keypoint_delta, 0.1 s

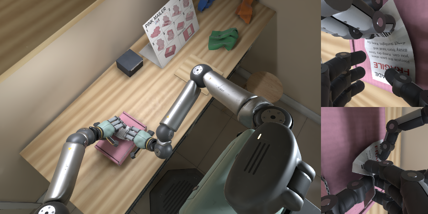R -101 1064 321, -68 57 45, -47 -82 32, 0, tips 0 -10 144, 23 -3 144, 0 3 147, -23 -1 144. L -155 1071 358, 46 77 45, -55 64 -53, 25, tips 0 23 145, 23 -20 146, 0 -20 146, -23 -20 146. Base. Camera 1999, 5 91 40, 100 -5 0

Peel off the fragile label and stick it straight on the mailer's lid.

R499500499501500499501500499t500506498i500501501m500488494r500500500 L495512493499503498504497503t500500500i500500500m500499500r500500500 B500500500
